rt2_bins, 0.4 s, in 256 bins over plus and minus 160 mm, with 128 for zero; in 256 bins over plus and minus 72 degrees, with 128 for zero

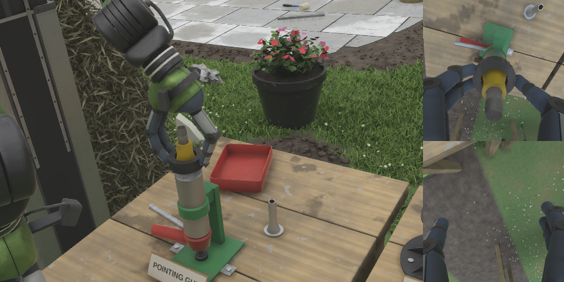R 612 -400 224, 8 -2 -100, 98 -20 8, 126, tips 0 -75 146, 12 74 147, -12 74 147. L 519 -55 233, -1 -1 -100, 97 25 -1, 49, tips 0 35 145, 12 -31 146, -12 -31 146. Camera 1039 -524 640, -61 63 -48, 75 65 -11

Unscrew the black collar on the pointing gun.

0 128 128 128 128 128 128 0 128 128 128 128 128 128 128 128 128 128 128 130 127 127 200 186 128 128 128 128 128 128 128 128 128
